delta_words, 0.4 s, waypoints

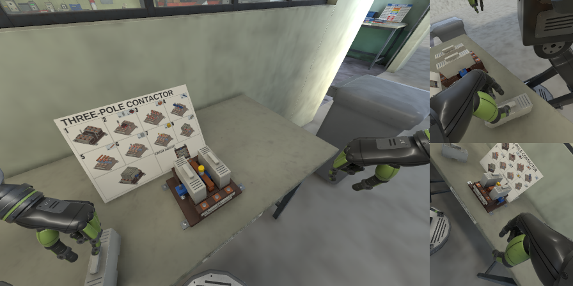R 304 322 206, 0 100 0, -86 0 52, 18, tips 15 24 124, 15 70 125, 6 44 74, -10 40 66, -21 39 60. L -281 407 83, 13 90 -41, -96 1 -28, 14, tips 15 -26 124, 15 -68 125, 6 -44 74, -10 -40 66, -21 -39 60. Base. Camera 535, 0 69 72, 100 0 0

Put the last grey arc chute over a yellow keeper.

R right 0 tipaway 0 close 1t500500500i500499500m500500500r500500500l500500500 L down 14 close 6t500495498i500505498m500500499r500500500l500500499 B500500500
